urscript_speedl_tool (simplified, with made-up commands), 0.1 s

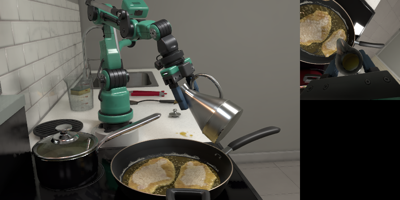R 92 185 673, 38 92 -5, 69 -24 68, 43. Camera 368, -1 26 97, 100 2 0

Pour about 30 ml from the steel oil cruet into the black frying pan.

speedl(in_tool([-0.129, -0.115, 0.092, -0.12, -0.36, -0.01]), a=5)
rq_move(144)
